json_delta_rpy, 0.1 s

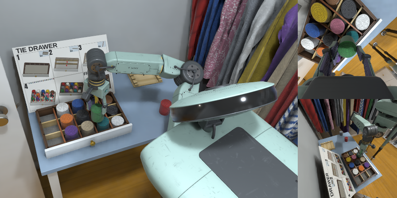R 618 63 160, 0 -1 -100, -91 -41 1, 52. Base. Camera -74 469 1056, 49 -50 -72, -61 -78 12

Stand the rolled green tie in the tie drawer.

{"arm": {"position": {"x": 3.6, "y": 24.1, "z": 0.4}, "grip": 0.37}}
